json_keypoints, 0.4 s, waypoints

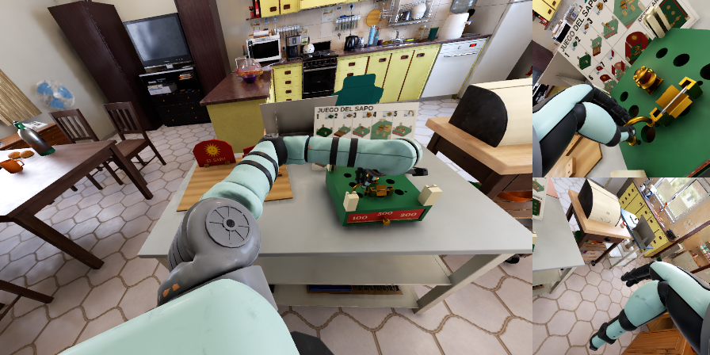R 444 -121 534, 0 0 -100, 100 0 0, 81, tips 13 -10 103, 18 89 104, 3 90 105. L 533 353 151, -3 5 -100, -46 -89 -3, 3, tips 13 -29 104, 18 -45 105, 4 -46 106. Base. Head 64 36. Camera 102 79 572, 27 73 -63, 89 -44 -12
{"right": {"points": [444.0, -120.5, 654.1, 394.1, -120.8, 534.0, 494.7, -120.8, 534.3], "thumb": [12.6, -10.3, 103.3], "index": [17.8, 89.0, 104.3], "middle": [3.4, 89.6, 105.3]}, "left": {"points": [536.3, 346.7, 270.3, 527.3, 342.3, 150.2, 538.0, 363.2, 150.9], "thumb": [13.2, -29.3, 104.0], "index": [17.9, -45.2, 105.1], "middle": [3.8, -45.6, 106.0]}, "base": [0.0, 0.0, 0.000], "head": [1.118, 0.632]}

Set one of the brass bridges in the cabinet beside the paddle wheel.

{"right": {"points": [444.0, -120.6, 654.1, 394.1, -120.9, 533.9, 494.7, -120.9, 534.2]}, "left": {"points": [535.9, 347.3, 265.2, 527.6, 344.4, 145.1, 536.8, 362.2, 145.7], "thumb": [13.9, -37.5, 101.1], "index": [17.5, -39.4, 102.8], "middle": [3.8, -41.6, 104.0]}, "head": [1.115, 0.632]}
